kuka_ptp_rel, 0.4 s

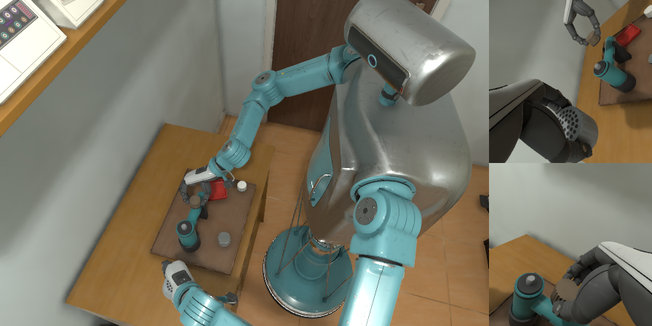R joints 60 12 -84 93 16 -67 98, 490 79 216, 10 38 -92, 99 -5 9, 30, tips 15 23 124, 22 68 126, 4 67 125. L joints 29 71 -35 105 84 -42 -41, 477 348 259, 30 7 -95, -57 81 -12, 49, tips 16 -15 124, 21 -78 125, 4 -79 125. Torso joints 449. Base. Camera 274 527 1107, 7 -57 -82, -99 -12 0

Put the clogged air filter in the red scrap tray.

R: PTP_REL {A1 -6.75, A2 11.44, A3 -1.42, A4 9.61, A5 -8.18, A6 -0.52, A7 6.81}
R: GRIP(15.4)
L: PTP_REL {A1 0.08, A2 0.01, A3 0.02, A4 0.06, A5 -0.03, A6 -0.09, A7 0.09}
L: GRIP(33.9)
